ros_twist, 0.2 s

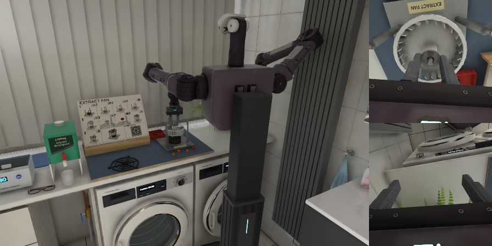R 365 -342 315, 0 0 -100, -9 100 0, 110. L 567 164 159, 0 0 -100, 3 100 1, 32. Base. Camera -956 533 739, 90 -26 -34, -28 -96 0

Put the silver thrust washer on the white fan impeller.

right_twist: {linear: {x: 0.000, y: 0.000, z: 0.000}, angular: {x: 0.00, y: 0.00, z: 0.00}}
right_gripper: {position: 0.110}
left_twist: {linear: {x: 0.000, y: 0.000, z: 0.000}, angular: {x: -0.03, y: -0.01, z: 0.04}}
left_gripper: {position: 0.045}
cmd_vel: {linear: {x: 0.000, y: 0.000}, angular: {z: 0.00}}
